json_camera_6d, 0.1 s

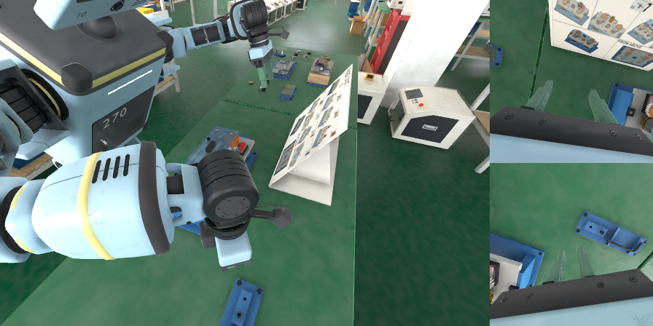R -29 178 425, -2 72 69, 25 68 -69, 22. L 84 -307 809, 27 77 58, -35 64 -68, 68. Base. Camera 533, 2 -72 -69
{"right": {"position": [-0.029, 0.178, 0.425], "rotation": [0.967, -0.160, 0.200, 0.255, 0.676, -0.691], "gripper": 0.022}, "left": {"position": [0.084, -0.307, 0.809], "rotation": [0.897, 0.022, -0.440, -0.351, 0.640, -0.684], "gripper": 0.068}, "base": [0.000, 0.000, 0.000]}

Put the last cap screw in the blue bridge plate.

{"right": {"position": [-0.019, 0.224, 0.410], "rotation": [0.883, -0.312, 0.352, 0.470, 0.620, -0.628], "gripper": 0.025}, "left": {"position": [0.084, -0.307, 0.808], "rotation": [0.897, 0.022, -0.441, -0.351, 0.639, -0.684], "gripper": 0.068}, "base": [0.000, 0.000, 0.000]}
